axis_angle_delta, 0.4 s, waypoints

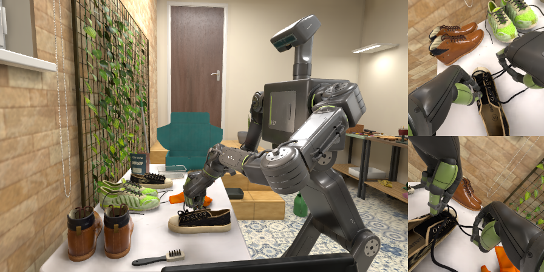R 415 -133 85, 45 8 -89, 89 -6 45, 0, tips 17 36 106, 20 49 108, 7 44 67, -10 42 59, -22 40 54. L 409 -32 89, -18 -17 -97, -98 16 15, 0, tips 15 -38 125, 16 -55 126, 6 -43 74, -10 -40 66, -21 -39 60. Base. Camera 643 811 467, -29 -95 -13, -96 29 2

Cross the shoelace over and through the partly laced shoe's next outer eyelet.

right position: 0.0 0.0 0.0; thumb: 0.1 0.4 -0.2; index: 0.0 -0.5 -0.3; middle: 0.0 0.0 0.0; ring: 0.0 0.0 0.0; little: 0.0 0.0 0.0
left position: -0.4 -0.6 -2.1; rotation: 0.75 -0.25 -0.61 3.7; thumb: 0.0 -0.9 -0.2; index: 0.1 1.0 -0.3; middle: 0.0 0.0 -0.3; ring: 0.0 0.0 -0.3; little: 0.0 0.0 -0.2
base: 0.0 0.0 0.0
